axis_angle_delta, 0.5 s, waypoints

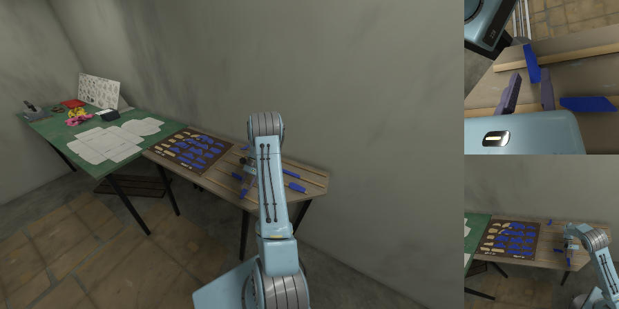R 452 -129 45, -43 68 -59, 84 54 1, 34. Head -26 38. Camera 17 147 620, 71 -35 -62, -44 -90 0

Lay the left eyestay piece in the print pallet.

position: 0.0 -0.2 -2.8; rotation: -0.72 0.69 -0.06 0.6
